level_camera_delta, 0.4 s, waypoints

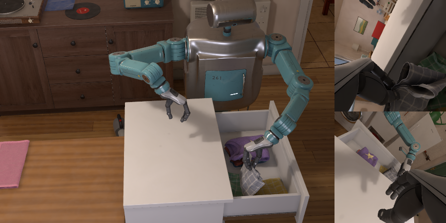R 16 1262 1451, -4 98 -17, 97 0 -22, 35, tips 15 22 124, 21 72 126, 4 72 125. L 313 1390 1288, -11 93 -35, 99 14 5, 0, tips 15 -35 125, 21 -50 126, 5 -49 126. Base. Camera 1600, -1 65 76, 100 2 0

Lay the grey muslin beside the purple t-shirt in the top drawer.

R500500500500500500499t500500500i500500500m500500500 L500521500500499497500t501487496i499508497m500505498 B500500500
